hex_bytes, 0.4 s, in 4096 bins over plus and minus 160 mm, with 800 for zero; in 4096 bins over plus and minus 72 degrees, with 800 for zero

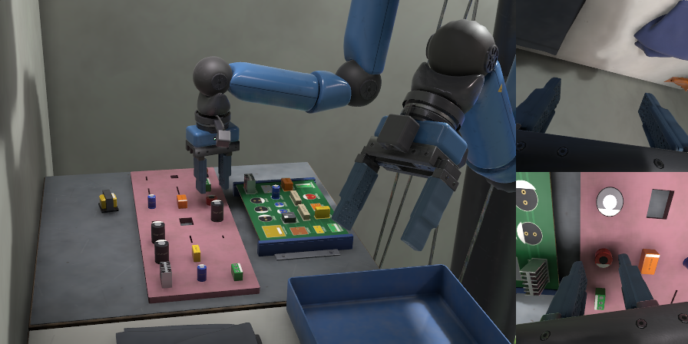R -71 645 1378, 0 100 0, -89 0 -45, 40. L 144 385 729, -43 73 -53, 60 -20 -77, 94. Base. Camera 700, 1 41 91, 100 -3 0

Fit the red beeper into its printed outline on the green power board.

7F980984D80080080093E800800800800800800000800800800
